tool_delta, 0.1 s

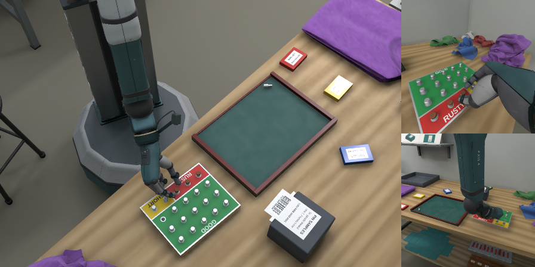R -83 1089 525, 54 81 -21, -36 -1 -93, 13, tips 15 26 124, 16 63 126, 7 45 68. Camera 1133, -1 84 54, 100 1 0

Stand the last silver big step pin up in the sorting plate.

R530470496507491485498t501503500i500500500m500501501
